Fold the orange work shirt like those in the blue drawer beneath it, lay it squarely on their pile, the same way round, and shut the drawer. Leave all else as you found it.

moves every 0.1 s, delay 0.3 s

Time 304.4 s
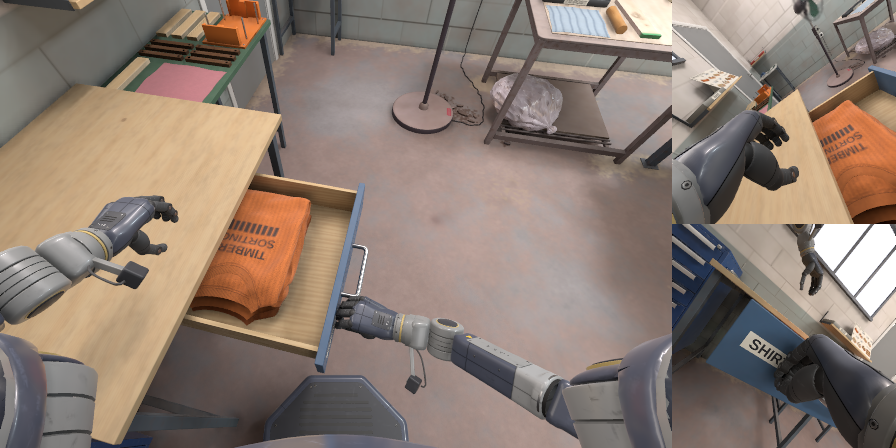C557 R504687297438576520427435523000t515539624i522549625m504544622r488551622l473553609e598619240 L423624323504595531486531406041t515482624i521425625m504425625r487424621l472422609e379562217 E500557

R465500507t501504499
R466500508
R466500508
R466500508i500500501
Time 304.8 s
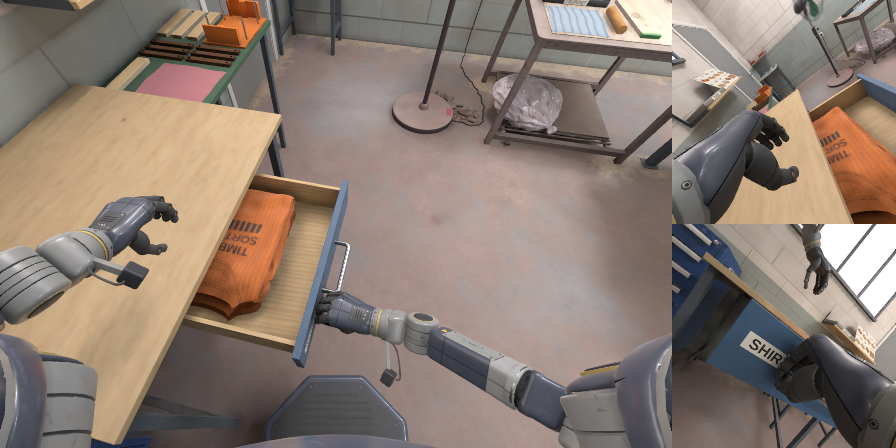C557 R492687300438576520427435523000t515539624i522549625m504544622r488550622l473553609e592623244 L423624323504595531486531406041t515482624i521425625m504425625r487424621l472422609e379562217 E500557

R466500508
R467500507e474509504
R468499507i500501500e472509502
R468499507t501504498m498508503
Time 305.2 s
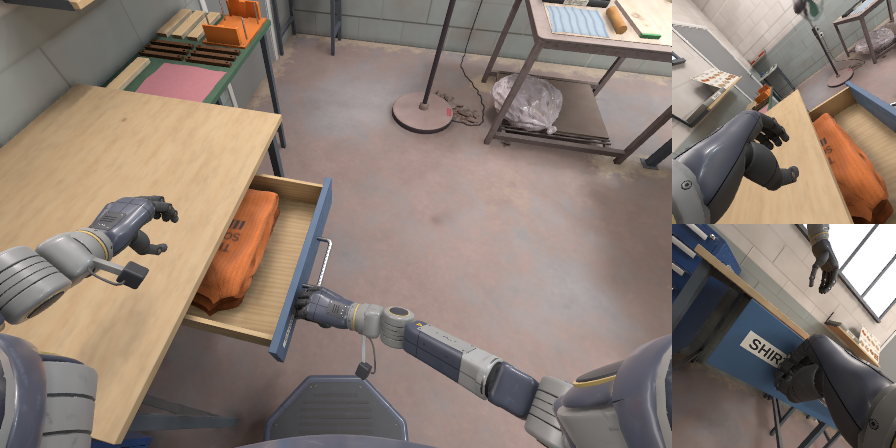C557 R479687303438576520427435522000t515539624i522549625m504544622r488550622l473553609e583627248 L423624323504595531486531406041t515482624i521425625m504425625r487424621l472422609e379562217 E500557

R470499507
R473500506
R475500505
R475500505
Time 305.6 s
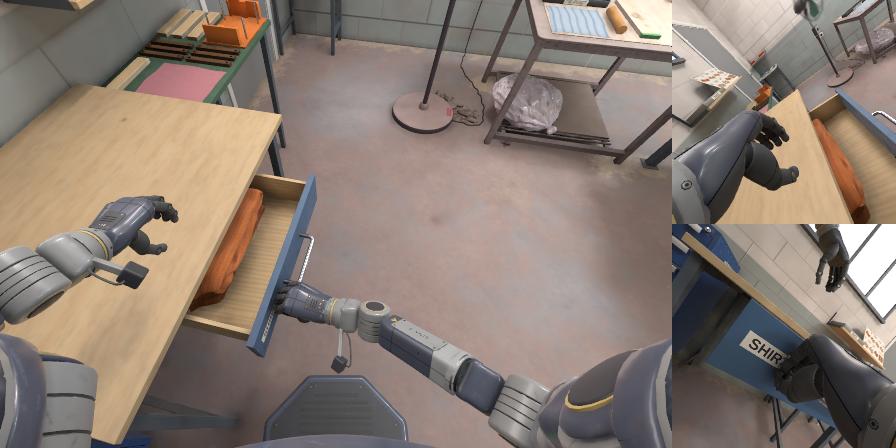C557 R468687306438576520427435522000t515539623i521549625m504543622r488550622l473553609e572631249 L423624323504595531486531406041t515482624i521425625m504425625r487424621l472422609e379562217 E500557

R473500506
R470500507
R468500507
R468500508
